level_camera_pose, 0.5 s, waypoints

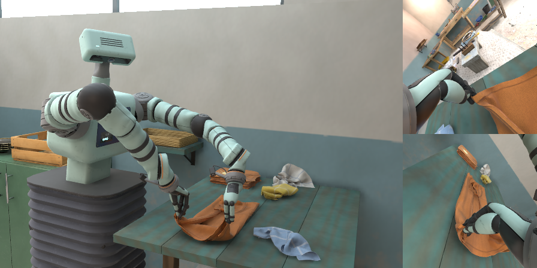R -61 455 1154, 0 100 0, 72 0 69, 0, tips 12 39 105, 19 43 106, 4 37 105. L 94 442 1077, -1 100 0, 12 0 99, 0, tips 11 -50 98, 17 -33 102, 4 -31 100. Base. Camera 1324, 0 16 99, 100 -3 0
R485614539500600500572500569000t500500500i500500500m500500500 L524611519499600500512500599000t500500500i500500500m500500500 B500500500

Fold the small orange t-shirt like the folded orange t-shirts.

R484617537500600500574500567000t507540474i496473484m501488492 L522613517499600500511500599000t506482487i497517489m501505497
